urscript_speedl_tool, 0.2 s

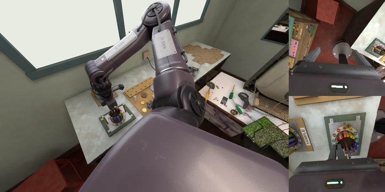R -201 516 326, -4 100 3, 64 5 -77, 5. L -473 277 -42, 0 100 0, 45 0 89, 110. Base. Head -63 50. Camera 612, 0 77 64, 100 0 0

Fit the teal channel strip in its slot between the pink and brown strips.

speedl(in_tool([-0.002, -0.001, 0.023, 0.00, 0.00, 0.00]), a=5) # right
rq_move(255) # right
speedl(in_tool([0.000, 0.000, 0.000, 0.00, 0.00, 0.00]), a=5) # left
rq_move(0) # left
set_base([0.000, 0.000, 0.00])
set_head([0.00, 0.00])
